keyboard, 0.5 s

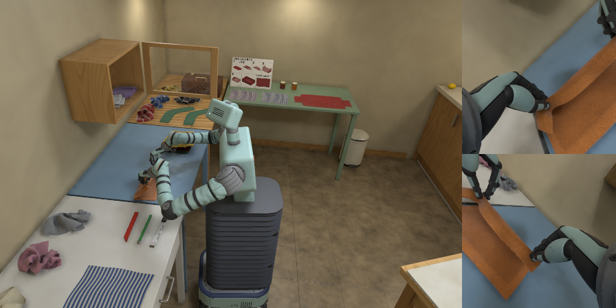R -410 1141 1647, -14 97 -20, -97 -17 -18, 0, tips 10 37 105, 17 36 103, 4 48 109. L -432 1142 1464, -14 98 16, 97 17 -18, 1, tips 14 -31 106, 18 -44 106, 7 -44 106. Base. Camera 1227, 3 54 84, 100 -5 0

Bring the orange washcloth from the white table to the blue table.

R> d29 f18 s2 i1 e1 j2 L> d29 f18 s1 k2 e1 j2 x1
